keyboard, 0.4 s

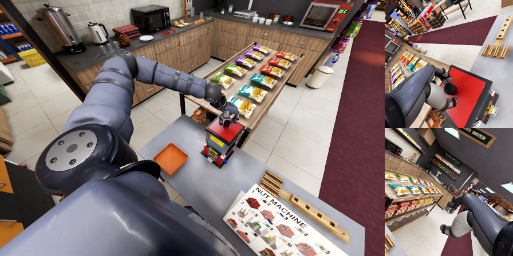R 547 265 -1, 15 82 55, 22 -57 79, 37, tips 15 20 124, 23 73 125, 6 73 126, -10 40 66, -21 39 60. L 175 495 419, -1 100 0, -95 -1 -30, 42, tips 15 -18 124, 24 -75 125, 6 -75 125, -10 -40 66, -22 -39 59. Base. Head 40 52. Camera 825, 0 79 61, 100 0 0

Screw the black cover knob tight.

L> s1 q38 x1
